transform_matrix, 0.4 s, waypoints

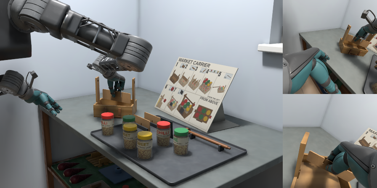R 506 -126 102, 12 16 -98, 99 7 13, 0, tips 15 39 124, 23 53 125, 7 53 125, -10 42 56. L 193 -81 84, 40 -56 -72, -71 -69 15, 96, tips 15 12 123, 21 -106 124, 4 -106 125, -13 -107 122. Base. Camera -543 -1120 474, 76 60 -25, 62 -78 0
right matrix: -0.092 0.989 0.118 0.506 0.985 0.073 0.156 -0.126 0.145 0.130 -0.981 0.102; gripper: 0.000; thumb: 0.015 0.039 0.124; index: 0.023 0.053 0.125; middle: 0.007 0.053 0.125; ring: -0.010 0.042 0.056
left matrix: 0.584 -0.706 0.400 0.193 -0.453 -0.692 -0.562 -0.081 0.674 0.147 -0.724 0.084; gripper: 0.096; thumb: 0.015 0.012 0.123; index: 0.021 -0.106 0.124; middle: 0.004 -0.106 0.125; ring: -0.013 -0.107 0.122
base: 0.000 0.000 0.000

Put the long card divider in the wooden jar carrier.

right matrix: -0.359 0.931 0.070 0.506 0.922 0.343 0.181 -0.120 0.144 0.130 -0.981 0.100; thumb: 0.016 0.050 0.120; index: 0.022 0.048 0.123; middle: 0.006 0.048 0.123; ring: -0.010 0.043 0.056
